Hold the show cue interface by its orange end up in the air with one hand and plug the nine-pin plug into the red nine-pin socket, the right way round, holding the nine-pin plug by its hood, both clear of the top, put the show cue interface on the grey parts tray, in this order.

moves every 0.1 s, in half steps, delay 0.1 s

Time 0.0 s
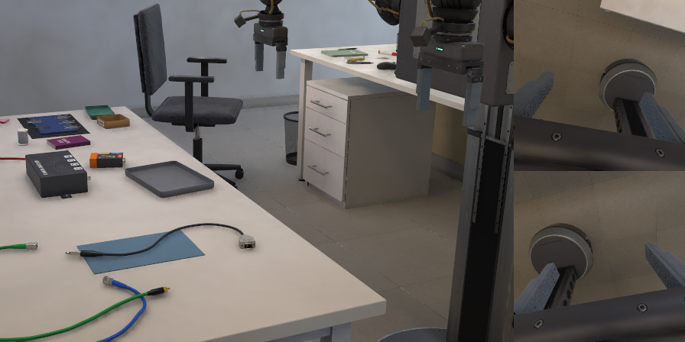C518 R509595767500600500454500589110e534487810 L583576576500600500454500589110e643488571

hold
B504500499
B513500496
B526500492
B538500489
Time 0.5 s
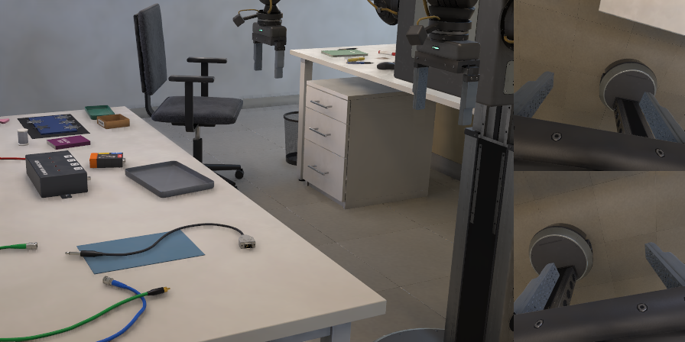C518 R507594766499600500454500589110e532487809 L580575575499600500455500589110e640488569

B548499486
B555499483
B560499483
B562499483
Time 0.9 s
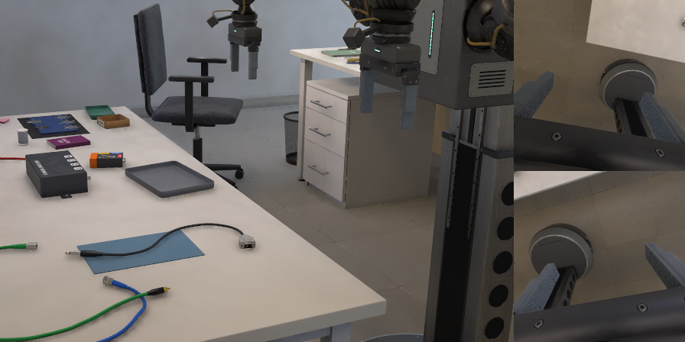C518 R489595762500600500459500591110e518487805 L553576567500600500459500591110e616488561

B561499482
B558499483
B550499486
B541500489
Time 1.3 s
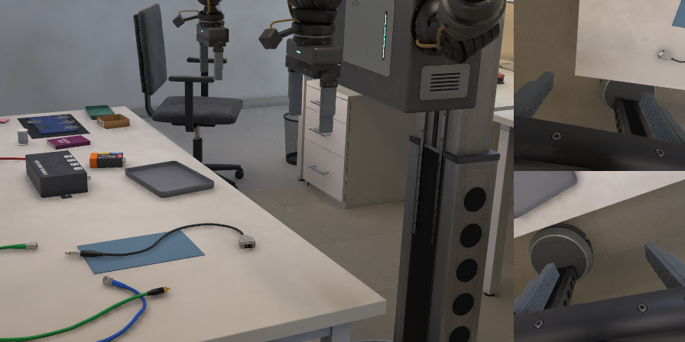C518 R468595758500600500463500593110e499487800 L521576561500600500464500593110e584488550

B530500492
B518500494
hold
hold
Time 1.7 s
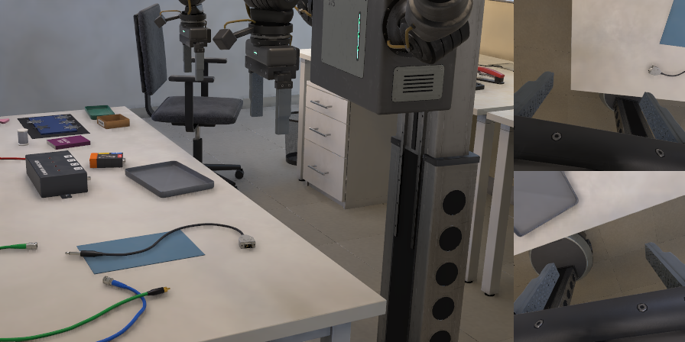C518 R459595757500600500466500594110e489487797 L508576558500600500466500594110e568488546

hold
hold
hold
hold
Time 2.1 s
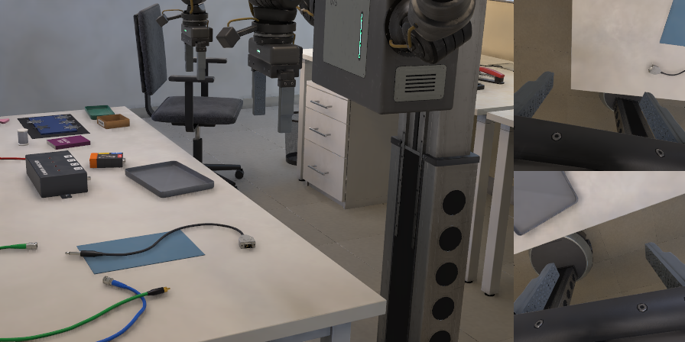C518 R460595757500600500465500594110e489487797 L509575558500600500466500594110e568488546

Le499488510
Le499472522
Le499462531
Le499462533
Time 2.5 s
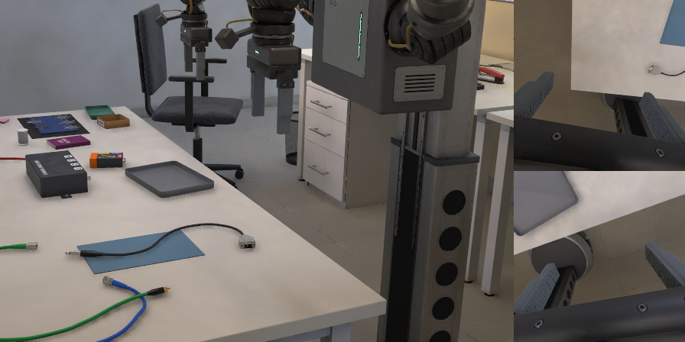C518 R460595757500600500465500594110e489487797 L509576558500600500466500594110e567485548

R498504497493498500478 L509504499503502501460
R495512491479496501500 L534512494506510503460
R489522485462492502500 L560524492514518508460e579542449
R479528480446486506500 L581536496519528512463
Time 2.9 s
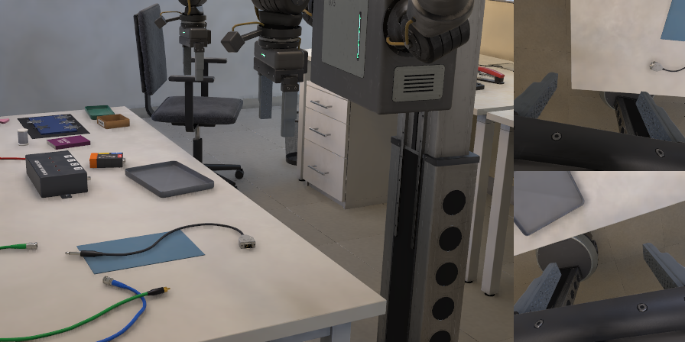C518 R459596756500600490464509593098e491489801 L513577558499600503470497595093e570482550

R468530477441480514500 L589546506521534516500e620574443
R455532475439476522500 L583552519521542520500e626586449
R447532473443472529500 L569556531520548526500
R440530473450470537500 L554558540519554528500
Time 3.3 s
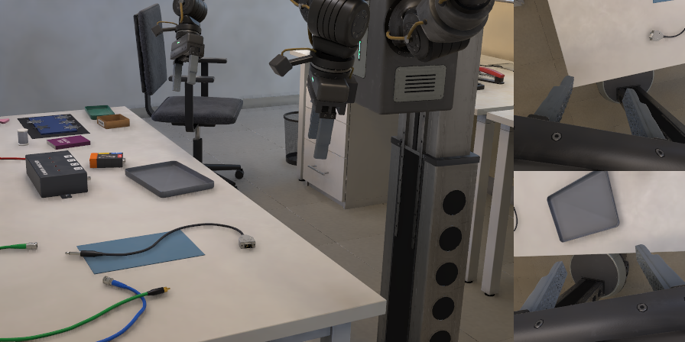C518 R451602752494587450448540575088e499515822 L530587560489597520497480598064e594497538

R437530472459470540500 L539558547516558530500
R435530473467470543500 L523554551511560531500
R436532475474472543500e495648499 L510548557508560533500
R439530475481472543500e488646484 L498544559504560535500
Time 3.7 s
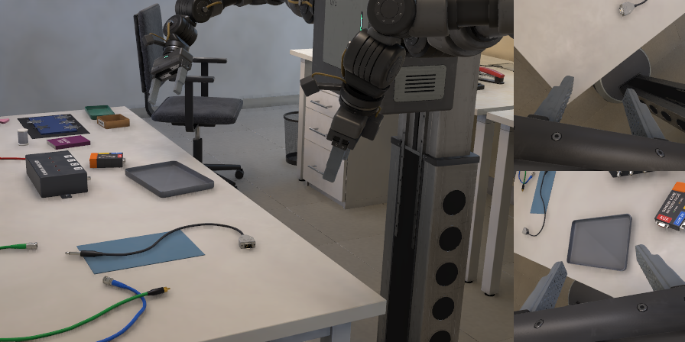C518 R439608746487566426422539549088e502541829 L537598569479591536541475588064e611523531

R443528473489472541500e473616470 L490538557501560534500
R447526473496472540500 L485536553500560532500e475634489
R449524472497472539500 L479534552498562532500e458634492
R453522475502472538500 L474530550496562533500e447600496
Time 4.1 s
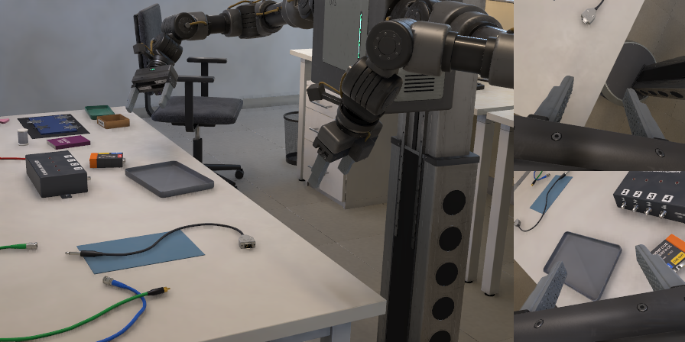C518 R427614741485556418406517529088e497566823 L535606582476585547579488561064e611545528

R456522480505474536500 L472526551493562532500e445566497
R459522485507474535500 L470524552493562532500e436550498
R460522487510474533500 L470522548490562531500e432538498
R460520487512474532500 L471522545489562529500e427528499
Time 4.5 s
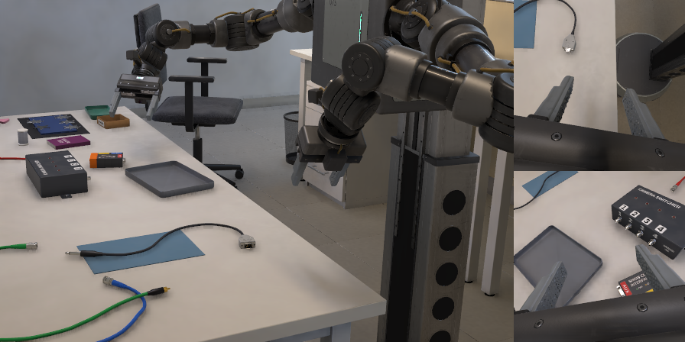C518 R419619737487555417401492511088e489573815 L529612592480582554597511521064e599562528

R463520489513474530500 L471522542489562529500e424518501
R467520491514474529500 L473520541488562528500e424510501
R469518495516474528500 L475518540488564528500e419502504
R471518498516474528500 L475518536487564526500e415494506
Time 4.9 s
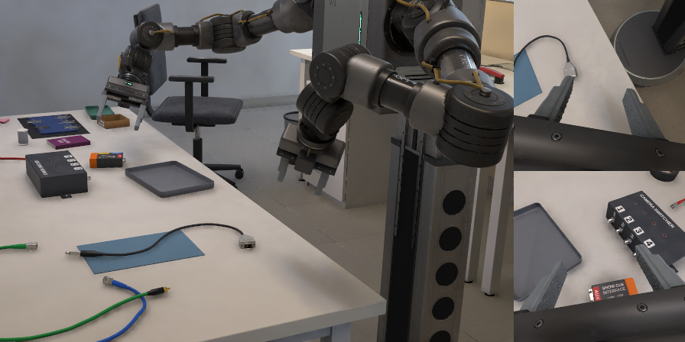C518 R411623735490560421405471490088e479574807 L523616601487583555592530476064e583566528

R474518499518474527500 L475520533486564524500e412486508
R475518501520474526500 L476520530485564525500e409476512
R476516503520474523500 L478520529484564524500e413474514
R479516503522472522500 L480518526484564521500e412468519
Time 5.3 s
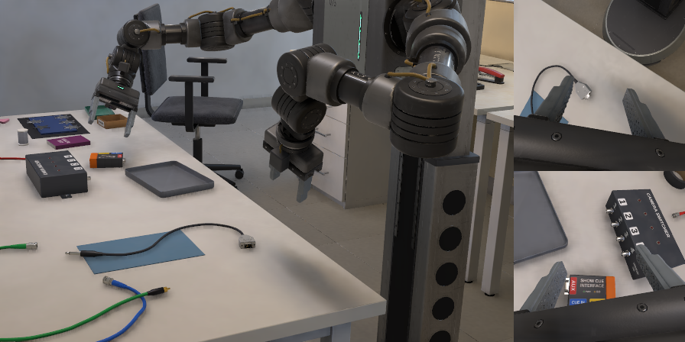C518 R406627735493568427415457469088e472571800 L518620607497586550565540435064e566564530

R480516505522472522500 L481520523483564519500e411458522
R482516506523472519500 L481520518483564519500e410448528
R484516509525470518500e468470465 L481520516482566517500e411454534
R483514507525470518500e470468464 L482520513481566516500e414458539
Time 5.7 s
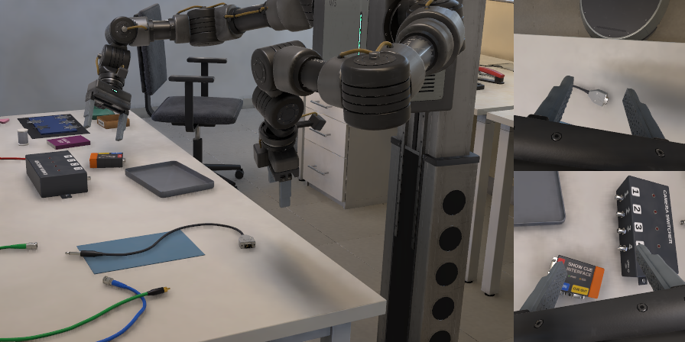C518 R402630736496578437431452446088e465567793 L514624612505592539523537410064e547556534

R484514509526468517500e470466462 L483520510482566513500e416456550
R487516510527468514500e472466461 L481520507482566513500e420460554
R487512513527468514500e473466462 L480518505481566511500e419456559
R488512512527466514500 L480518502480566509500e423454562
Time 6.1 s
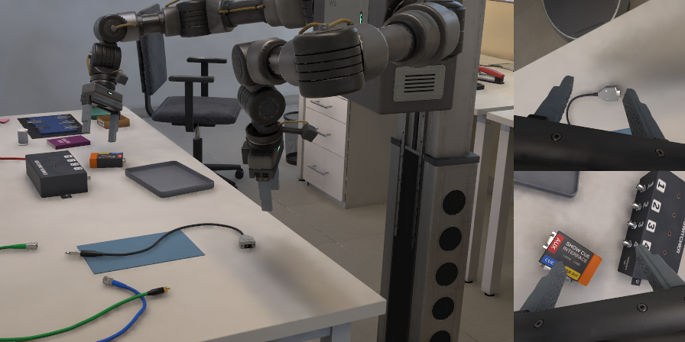C518 R399633738499587451451457424088e459560785 L510629614511597523475525406064e530547544

R489510509529464513500 L479518501479566508500e424450572
R490510511529464511500e477470453 L479518501478566506500e427466573
R489508509531464510500 L478516499477566504500e434474578
R491506508531462510500 L477514497478566502500e439468582
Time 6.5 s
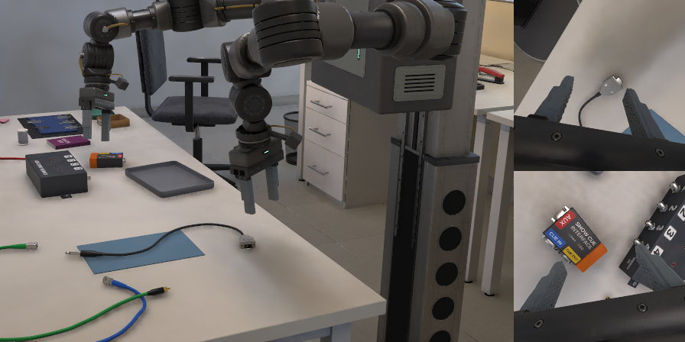C518 R396636740501595470476471407088e454555777 L506633614512599503434510426064e515539558

R491504505530462508500e481474448 L476512495479564501500e445472584
R491502505529464506500 L476510498479560501500
R492502502526468505500 L479510501481552499500
R495502499523472503500 L482508501485544497500e469482565
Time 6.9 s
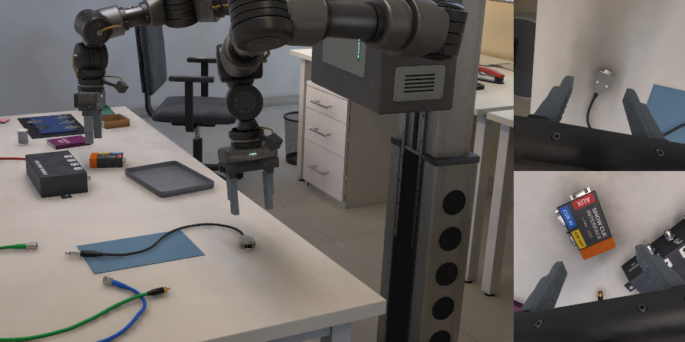C518 R394636741501600490503490401088e450550766 L501635613509598483408501461064e504534574

R496500500515480503500 L487506501487532498500e476474554
R497500499508490502500 L493502500e488482530
R500500500 L498500501498504501500e496494514
Le501498497
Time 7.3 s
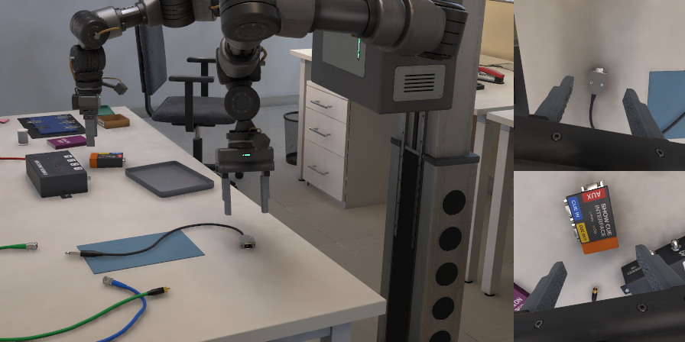C518 R394637741500600500514500401088e448548760 L499636614506597475402500478064e499531584

hold
hold
R502528499500500500488 L503528498500500500486
R502556499 L503554498500498500500
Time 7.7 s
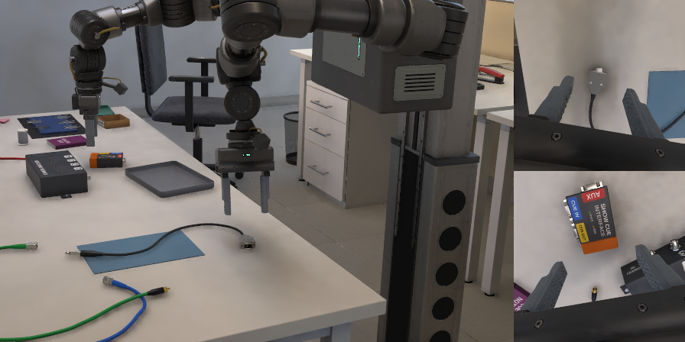C518 R394637741500600500514500401088e448548760 L498636613505597475402500478064e499531584

R502568499 L503568498
R498560497 L501562497
R499548498 L502548499
R502532499 L502532499
